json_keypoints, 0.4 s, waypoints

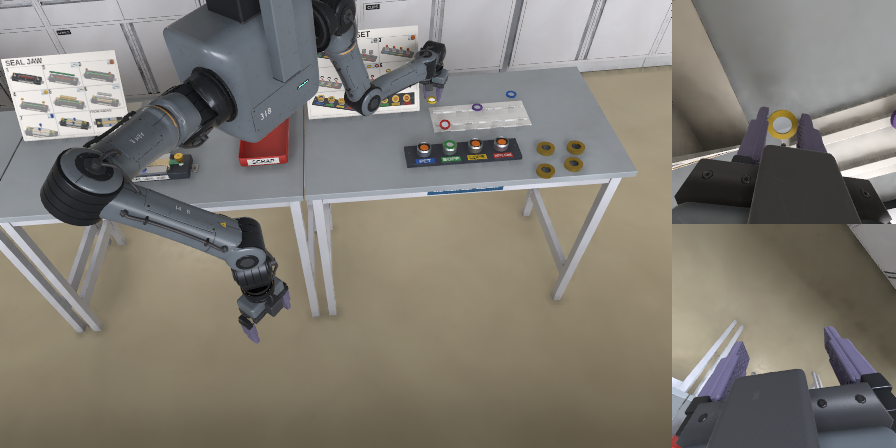R 322 -382 234, 0 0 -100, 0 -100 0, 94. L 85 746 43, -4 18 -98, 98 20 0, 37. Base. Camera 851 -708 1265, -43 47 -77, 79 61 -6
{"right": {"points": [322.0, -381.6, 353.8, 321.9, -324.5, 233.8, 322.0, -438.5, 233.8]}, "left": {"points": [89.6, 724.2, 160.7, 113.1, 751.3, 42.7, 57.3, 740.2, 42.8]}, "base": [0.0, 0.0, 0.000]}

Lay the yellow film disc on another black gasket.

{"right": {"points": [322.3, -381.8, 354.0, 322.3, -324.7, 234.0, 322.3, -438.7, 234.0]}, "left": {"points": [156.8, 688.1, 192.5, 178.0, 714.4, 74.5, 126.9, 704.2, 74.5]}, "base": [0.1, 0.1, 0.000]}
